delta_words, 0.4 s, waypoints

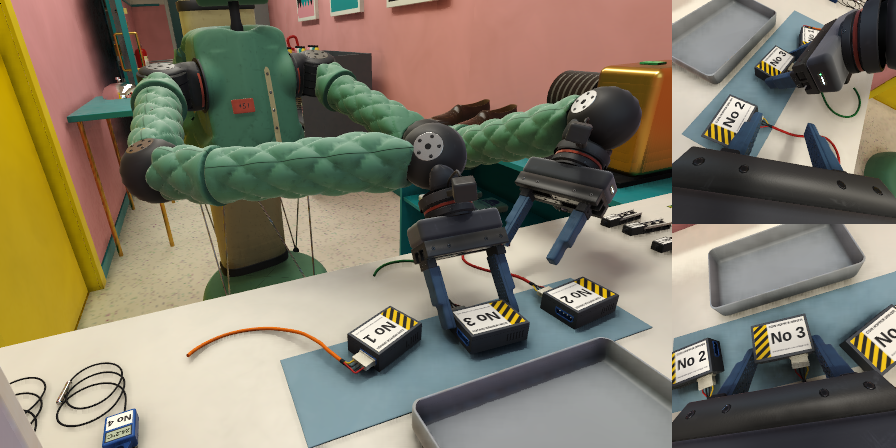R 157 318 410, 17 76 -62, -96 0 -27, 75. L 252 279 501, -56 71 -42, -60 0 80, 60. Camera 343, -2 42 91, 100 5 0

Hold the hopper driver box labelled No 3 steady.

R left 11 up 1 away 22 ccw 14 close 10 L right 0
